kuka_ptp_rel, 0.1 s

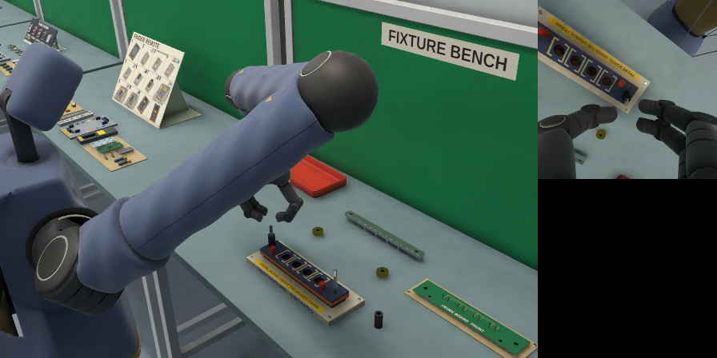R joints 133 30 -112 130 -67 28 62, 548 -78 123, 0 0 -100, -61 79 0, 28, tips 0 -26 159, 15 25 160, -15 25 160. Torso joints 466. Base. Camera -38 -1177 927, 41 77 -49, 87 -50 -5

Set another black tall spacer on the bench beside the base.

PTP_REL {A1 -0.53, A2 -0.11, A3 -0.23, A4 -0.03, A5 0.12, A6 -0.64, A7 -0.02}
GRIP(27.9)
